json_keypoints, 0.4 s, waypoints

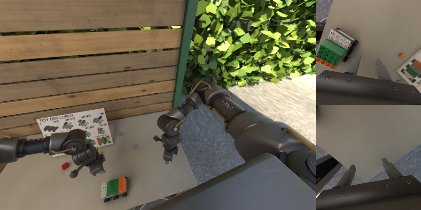R 339 -169 151, 0 0 -100, 82 -58 0, 78. L 414 220 120, 0 -1 -100, 96 27 0, 44. Base. Camera 128 -27 816, 68 -24 -70, -33 -94 0
{"right": {"points": [339.0, -168.5, 271.2, 299.5, -140.5, 151.0, 379.3, -196.7, 151.3]}, "left": {"points": [414.4, 221.1, 240.1, 445.0, 228.8, 120.1, 383.7, 211.9, 120.2]}, "base": [0.0, 0.0, 0.000]}

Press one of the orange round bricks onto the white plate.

{"right": {"points": [338.7, -168.9, 270.9, 299.2, -140.9, 150.7, 379.0, -197.2, 151.0]}, "left": {"points": [545.0, 259.5, 212.6, 566.5, 278.1, 92.5, 524.1, 239.0, 92.7]}}
